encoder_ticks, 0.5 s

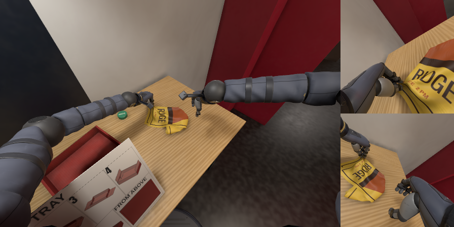R joints 98 37 -114 107 51 -59 82, 572 -124 964, 0 0 -100, 100 8 0, 50, tips 15 14 124, 21 79 125, 4 80 125, -13 80 122, -27 82 110. L joints 66 28 -87 65 48 -27 33, 713 119 850, 21 -9 -97, -89 40 -23, 0, tips 16 -41 125, 24 -54 127, 4 -51 125, -13 -47 122, -28 -49 109. Torso joints 732. Base. Head 0 49. Camera 128 0 1441, 66 0 -75, 0 -100 0
3167,2472,751,3267,2633,1382,2978,50,15,14,124,21,79,125,4,80,125,-13,80,122,-27,82,110,2798,2369,1053,2792,2593,1746,2426,0,16,-41,125,24,-54,127,4,-51,125,-13,-47,122,-28,-49,109,732,0,0,2048,2047,2603

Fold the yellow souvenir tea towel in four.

3160,2457,757,3272,2623,1349,3022,50,15,14,124,21,79,125,4,79,126,-13,80,122,-27,82,109,2783,2348,1058,2734,2589,1791,2417,0,19,-72,110,19,-33,118,5,-44,121,-12,-47,122,-28,-49,109,732,0,0,2048,2047,2605
